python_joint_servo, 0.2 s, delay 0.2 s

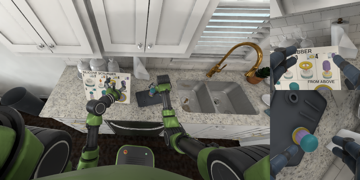R joints -10 14 92 -11 -106 -42, 610 -113 1059, 45 34 -83, 49 68 55, 64, tips 0 -41 145, 12 40 147, -12 40 147. L joints -2 -22 142 36 -59 55, 511 169 1277, 96 11 -25, 4 -97 -24, 67, tips 0 43 146, 12 -42 147, -12 -42 147. Torso joints 835. Base. Head 5 57. Camera 103 6 1828, 54 5 -84, 9 -100 0
right.servo_j([-0.171, 0.251, 1.601, -0.185, -1.849, -0.729])
right.gripper.move(0.064)
right.move_thumb(0.000, -0.041, 0.145)
right.move_index(0.012, 0.040, 0.147)
right.move_middle(-0.012, 0.040, 0.147)
left.servo_j([-0.037, -0.384, 2.471, 0.635, -1.035, 0.961])
left.gripper.move(0.067)
left.move_thumb(0.000, 0.043, 0.146)
left.move_index(0.012, -0.042, 0.147)
left.move_middle(-0.012, -0.042, 0.147)
torso.move(0.835)
base.move(0.000, 0.000, 0.000)
head.move(0.085, 0.996)

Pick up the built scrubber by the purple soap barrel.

right.servo_j([-0.093, 0.092, 1.832, 0.173, -1.757, -0.193])
right.gripper.move(0.063)
right.move_thumb(0.000, -0.040, 0.145)
left.servo_j([-0.212, -0.389, 2.358, 0.679, -1.058, 1.046])
left.gripper.move(0.068)
